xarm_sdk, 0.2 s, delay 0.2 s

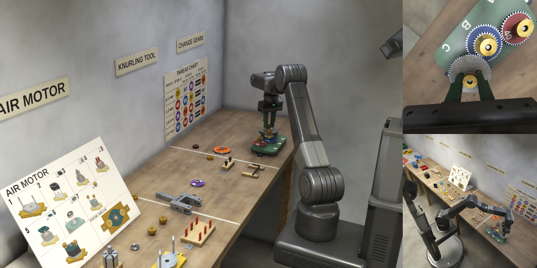R 433 -564 85, 0 0 -100, 62 79 0, 27. Base. Camera -173 1366 836, 42 -83 -37, -89 -45 1
arm.set_servo_cartesian([433.4, -563.9, 85.2, -179.9, -0.1, 142.0])
arm.set_gripper_position(206)
base.move(0.0, 0.0, 0.0)

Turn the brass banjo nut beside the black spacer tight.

arm.set_servo_cartesian([434.3, -563.9, 85.2, -179.9, -0.2, 141.5])
arm.set_gripper_position(322)
base.move(0.1, -0.1, 0.0)
